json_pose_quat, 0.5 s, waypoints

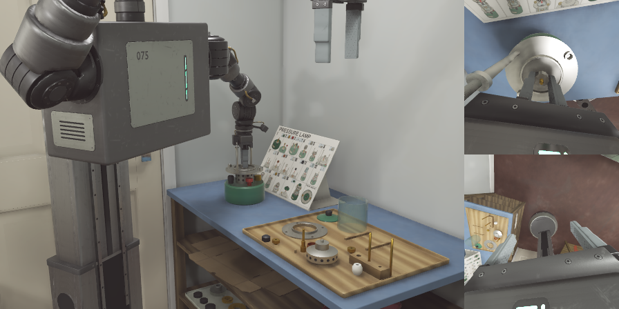R 556 -102 607, 0 0 -100, 0 -100 0, 110. L -142 802 144, 0 0 -100, 65 -76 0, 27. Base. Camera 832 -853 639, -51 83 -23, 85 52 -2
{"right": {"position": [0.556, -0.102, 0.607], "rotation": [0.001, -1.000, 0.001, 0.001], "gripper": 0.110}, "left": {"position": [-0.142, 0.802, 0.144], "rotation": [0.002, 0.939, 0.345, -0.001], "gripper": 0.027}, "base": [0.000, 0.000, 0.000]}

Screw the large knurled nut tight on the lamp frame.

{"right": {"position": [0.555, -0.102, 0.607]}, "left": {"position": [-0.143, 0.802, 0.144], "rotation": [0.001, 0.746, 0.666, -0.001], "gripper": 0.042}}
